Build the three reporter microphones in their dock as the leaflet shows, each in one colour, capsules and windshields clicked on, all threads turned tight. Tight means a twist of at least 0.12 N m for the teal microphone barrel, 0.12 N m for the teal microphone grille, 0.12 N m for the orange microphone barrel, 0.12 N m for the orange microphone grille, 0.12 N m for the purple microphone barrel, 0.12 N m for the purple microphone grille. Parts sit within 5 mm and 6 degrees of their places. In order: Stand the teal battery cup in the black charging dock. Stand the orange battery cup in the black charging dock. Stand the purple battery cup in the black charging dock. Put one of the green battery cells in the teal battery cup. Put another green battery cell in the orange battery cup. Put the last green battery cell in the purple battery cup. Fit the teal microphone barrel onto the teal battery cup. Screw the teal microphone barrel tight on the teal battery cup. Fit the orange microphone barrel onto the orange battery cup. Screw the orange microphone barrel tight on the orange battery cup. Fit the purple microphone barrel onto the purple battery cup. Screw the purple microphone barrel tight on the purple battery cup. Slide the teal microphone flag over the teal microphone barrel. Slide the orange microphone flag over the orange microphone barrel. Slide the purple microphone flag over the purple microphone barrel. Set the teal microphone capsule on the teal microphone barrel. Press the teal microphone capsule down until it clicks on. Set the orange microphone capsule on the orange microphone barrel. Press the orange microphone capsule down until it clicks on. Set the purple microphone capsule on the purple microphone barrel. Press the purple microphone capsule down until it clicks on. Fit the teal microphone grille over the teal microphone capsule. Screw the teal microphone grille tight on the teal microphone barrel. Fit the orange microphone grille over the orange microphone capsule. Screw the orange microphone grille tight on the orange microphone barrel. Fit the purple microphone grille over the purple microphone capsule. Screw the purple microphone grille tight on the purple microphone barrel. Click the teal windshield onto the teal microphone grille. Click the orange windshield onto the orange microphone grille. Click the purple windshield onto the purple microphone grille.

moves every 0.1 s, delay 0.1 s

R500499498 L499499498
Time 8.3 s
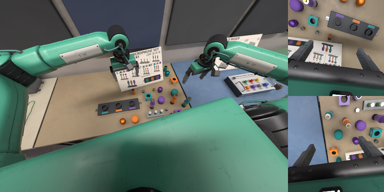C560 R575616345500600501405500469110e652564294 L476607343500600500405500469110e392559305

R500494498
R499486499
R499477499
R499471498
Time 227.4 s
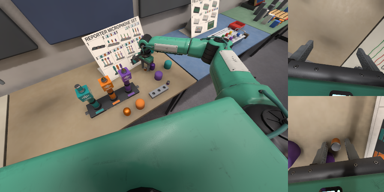C560 R503642394500600500424500565043e585572352 L362572291500600500443500418110e342551208

hold
hold
hold
hold
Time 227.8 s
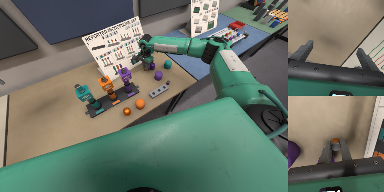C560 R503642394500600500424500565021e585572352 L362572291500600500443500418110e342551208

hold
R500490498
R498479497
R489469491
R479465484
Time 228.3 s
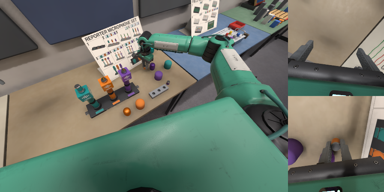C560 R501634392500600500424500565021e585569352 L362572291500600500443500418110e342551208

R472464479
R469466475
R469466473
R470466472
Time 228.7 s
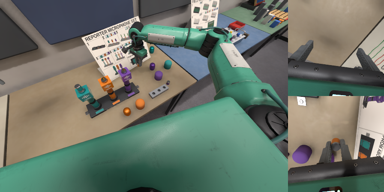C560 R488619382500600500424500565021e577563355 L362572291500600499443500418110e342551208

R471466471e477484504
R472466471e476482504 Le500499503
R473466469
R475466468
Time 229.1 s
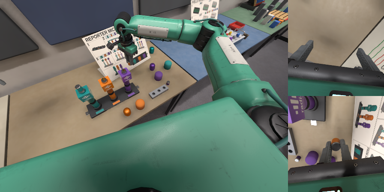C560 R474602367500600500424500565021e567555356 L362572291500600499443500418110e342551208

R475465468
R477467466
R477470463
R477474460
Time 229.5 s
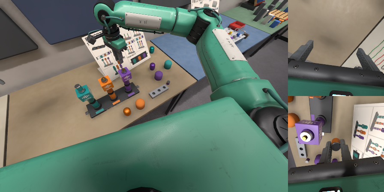C560 R464590354500600500424500565021e557548356 L362572291500600499443500418110e342551208

R478481457
R479486456
R481492456
R485497460
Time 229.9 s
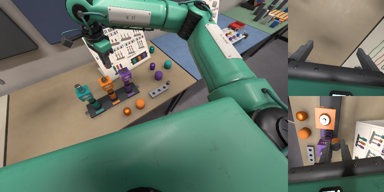C560 R454584333500600500424500565021e545544355 L362572292500600500443500418110e343551208

R490499471
R495500483
R499500492
R501499497500501500500
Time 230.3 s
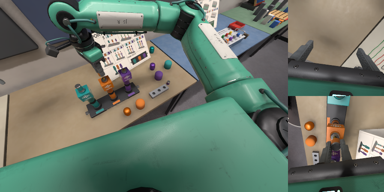C560 R452584326500600500424500565021e539543354 L363572292500600500443500418110e343551208

hold
hold
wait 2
R502500500
hold
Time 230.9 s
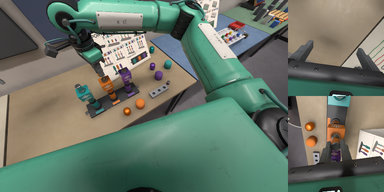C560 R452584326500600500424500565021e539543354 L362572292500600500443500418110e343551208

R502499500
hold
hold
hold
R503504499
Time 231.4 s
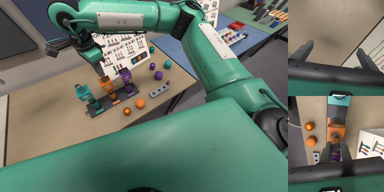C560 R452584326500600500424500565021e540543354 L362572292500600500443500418110e343551208

R505510500
R505515500
R503516499
R501511499
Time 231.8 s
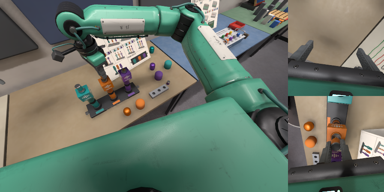C560 R453589327499600500425499566021e541546354 L362572292500600500443500418110e342551208

R501511499
hold
hold
R501511499
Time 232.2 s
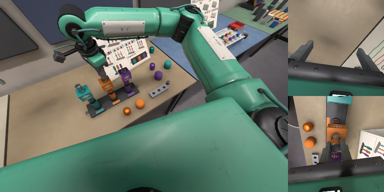C560 R453589327499600501425499566021e541546355 L362572292500600500443500418110e342551209

hold
R501510499
R501505499
R501499499
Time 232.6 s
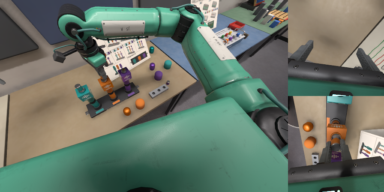C560 R453589327499600500425499566021e541546355 L362572292500600500443500418110e342551209

R501491499
R501484498
R502483498
R502488498
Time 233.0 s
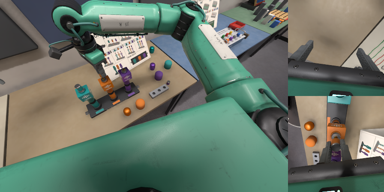C560 R453584327500600500424500565021e541543354 L362571292500600500443500418110e343551208

hold
R501498500
R501499500
hold
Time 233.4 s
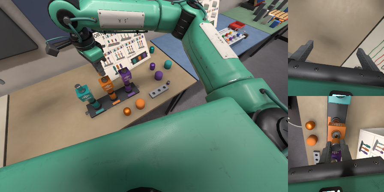C560 R453583327500600500424500565021e540543354 L362572292500600500443500418110e343551208

R501500499
R501504500502500499500
R501509500503500498500
R501511500502500498500
R502511499
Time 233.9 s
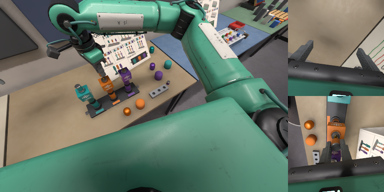C560 R453586327502600503424500565021e539543354 L362572292500600500443500418110e343551208

R502511500
R502510500
R502508499
R501510499
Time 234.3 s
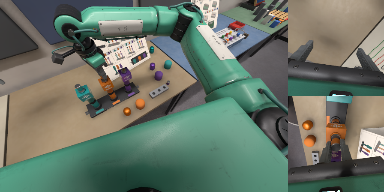C560 R453589327502600503424500566021e539545354 L362572292500600500443500418110e342551208

R501511500
hold
hold
R502504499
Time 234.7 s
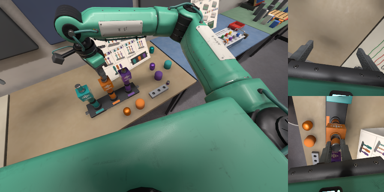C560 R452589327502600503424500566021e539545354 L362572292500600500443500418110e342551209

R502498499
R502489499
R502481498
R502481498e500484498
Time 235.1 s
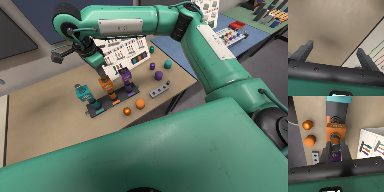C560 R453586327503600503424500566021e539543353 L362572292500600499443500418110e343551208

R501486499e501484498
R501493500e499489498
Re499496499
hold
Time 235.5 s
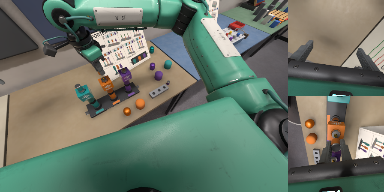C560 R453582327503600503424500565021e539538353 L362572292500600500443500418110e343551208

hold
R502504499502500499500
R502510499503500499500
R501513499502500499500
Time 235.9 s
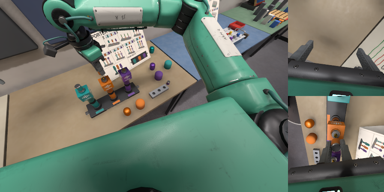C560 R453584327504600505424500565021e539538353 L362571292500600500443500418110e342551208

R501513500
R502513500
R502513499
R501509499
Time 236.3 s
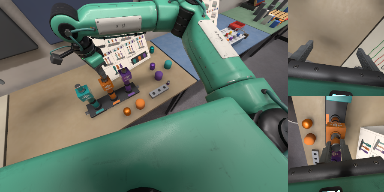C560 R453589327504600506424499566021e539541353 L362571292500600500443500418110e343551208

R501511499
hold
hold
hold
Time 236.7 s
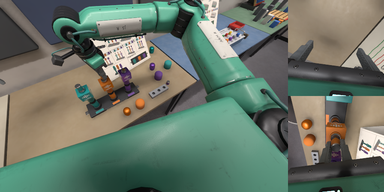C560 R452589327504600506425499566021e538541354 L362572292500600500443500418110e342551209

hold
R502504499
R501497499
R501487499
R502478498
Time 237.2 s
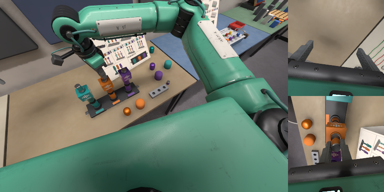C560 R453588327504600505424500566021e539539353 L362572292500600499443500418110e343551208

R502479498
R502486499
R501492500
hold
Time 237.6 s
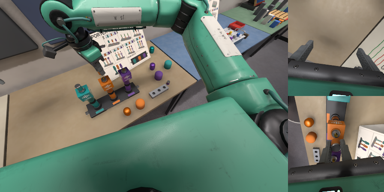C560 R453581327504600506424500566021e539536352 L362571292500600500443500418110e342551208

hold
hold
R501505497501500499500e494497498
R500510497503500497500e492494497
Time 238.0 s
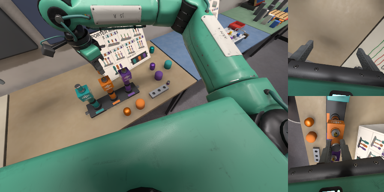C560 R453582327505600506424500566021e538536352 L362571292500600500443500418110e342551208

R500512498e495491497
R500514499e499496499
R502514500
R502514500
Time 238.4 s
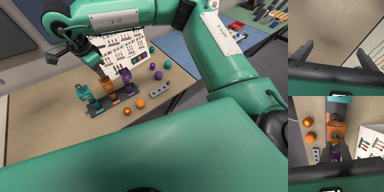C560 R453588326507599508424500565021e537534352 L362572292500600500443500418110e343551208

R501510500
R501506499
hold
hold
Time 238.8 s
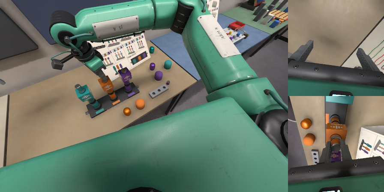C560 R452591326507599508424500565021e537536352 L362572292500600500443500418110e343551208

R502502500
hold
hold
R501499499
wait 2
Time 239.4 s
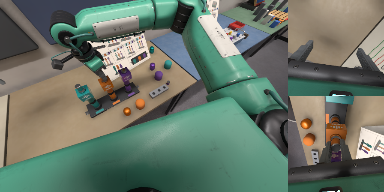C560 R452591326507599508424500565021e537536352 L362572292500600499443500418110e343551208

hold
R502499500500500501515
hold
R501500499500500500500
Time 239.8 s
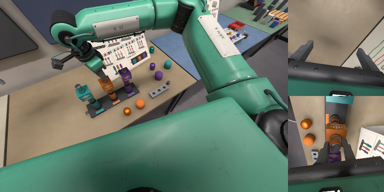C560 R452591326506599508424500565036e537536352 L362572292500600500443500418110e343551208

R501500499
R501499499
R502493499498500502500
R501486499496500504500
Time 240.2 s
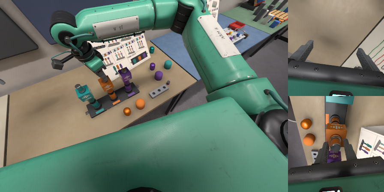C560 R452590326506600507424500565036e538536352 L362572292500600500443500418110e343551208

R501484499495500505500
R501485498495500504500
R501490499497499503500
hold
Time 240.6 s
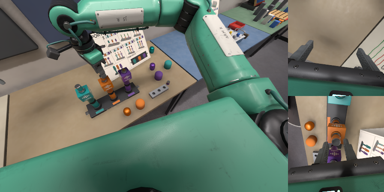C560 R452584326500600500424500565036e541536353 L362572292500600500443500418110e342551208

hold
R501499499500500500464
hold
hold
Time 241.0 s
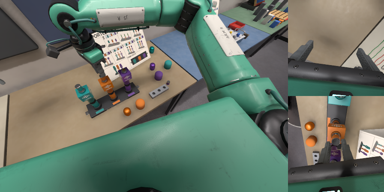C560 R452584326500600500424500565004e541536353 L362572292500600500443500418110e343551208

hold
R501500499
R501503499
R502507499
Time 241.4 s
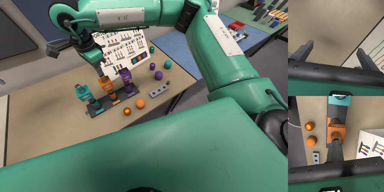C560 R452585326500600500424500565000e541536353 L362572292500600500443500418110e343551208

R502510499
R502511499
R502516500
R501519500
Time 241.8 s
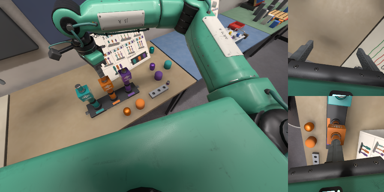C560 R452586327499600501424499565000e541537354 L362572292500600500443500418110e342551209

R502521500
hold
hold
hold
R502511499
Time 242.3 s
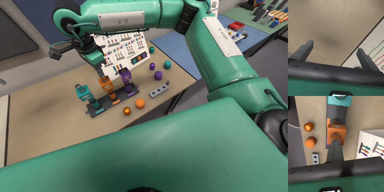C560 R452586327499600501424499565000e541538354 L362572292500600500443500418110e342551209

R502500499499500499540
R503491500499500499540
R507483501500500500535
R518481503
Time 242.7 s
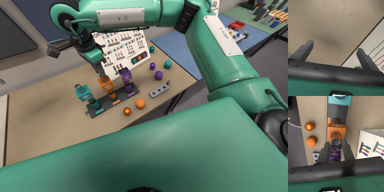C560 R453583326500600499424500565043e542535353 L363572292500600499443500418110e343551208

R530486508500499500500
R542495513500497500500
R549503516500497500500
R552507517500497500500
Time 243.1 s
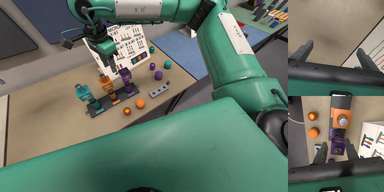C560 R472581333499600500422499562043e559536355 L362572292500600500443500418110e342551208

R551509517500497500500e553510499
R550512516500497499500e551510496
R548517515500498499500e549515494
R545524515499498500500e548518491
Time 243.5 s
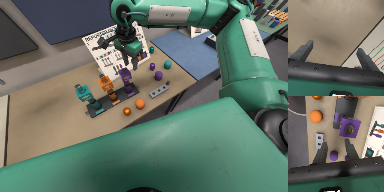C560 R491586340500600500420499559043e582542353 L362572292500600500443500418110e342551208

R543530514499498500500
R542533514500498500500
R541533513500497500500
R542533513
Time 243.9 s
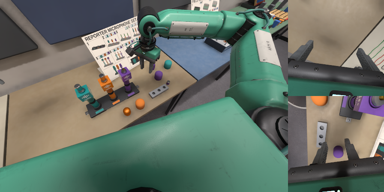C560 R511602347499600499417500556043e602550348 L362571292500600500443500418110e342551208

R542532513500498499500
R541532513500498500500
R541533514501498500500e535512477
R541533514501498500500e531510477
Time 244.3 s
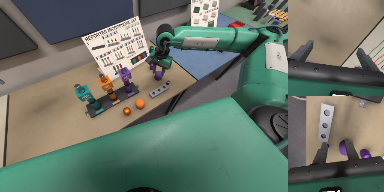C560 R529617354500600500415500553043e618558338 L362572292500600500443500418110e342551208

R540533512500497500500e529509477
R536532511
R531529510500499500500
R522523507500499500500
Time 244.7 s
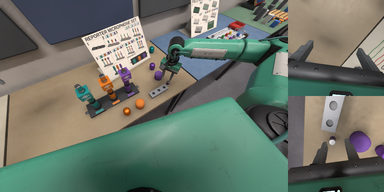C560 R542629359500600499414500551043e629561329 L362572292500600500443500418110e342551208

R513514504
R506505501
hold
R500499499
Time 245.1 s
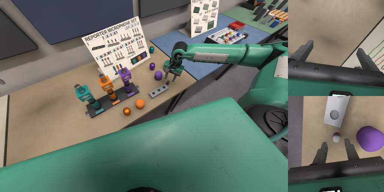C560 R545633360500600499414500551043e631562327 L362572292500600500443500418110e342551208

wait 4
R500499499
hold
R500500499
hold
hold
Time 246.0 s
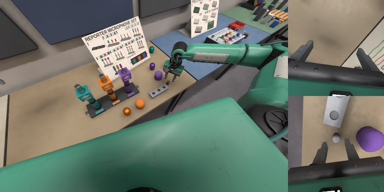C560 R545633360500600500414500551043e631562327 L362572292500600500443500418110e342551208

R500505499501500499500
R499512499
R499518499
R500520500
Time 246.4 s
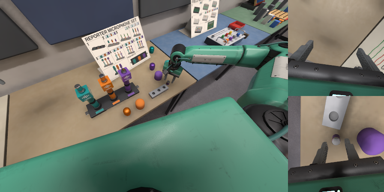C560 R545638360501600500414500551043e630564328 L362572292500600500443500418110e342551208

R501515500
R501508499
hold
R500500499
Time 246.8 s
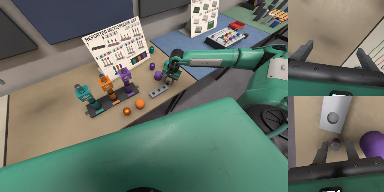C560 R544642360500600500414500551043e629566328 L362572292500600500443500418110e342551208

R500500499500500500469
hold
R501499499
hold
